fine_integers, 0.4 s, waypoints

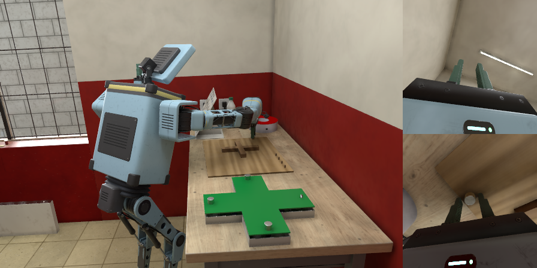R 644 -306 33, 0 0 -100, -95 -33 0, 37. L 345 345 478, 7 4 100, -87 -49 8, 30. Base. Camera -912 -1116 635, 75 59 -32, 60 -80 -5
64431,-30596,3295,25560,-18202,-19,3726,34511,34544,47848,524,831,20871,3014,0,0,0

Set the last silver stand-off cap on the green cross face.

64442,-30498,2597,25569,-18195,-15,3727,34487,34549,47860,520,827,20872,3014,-13,9,-1
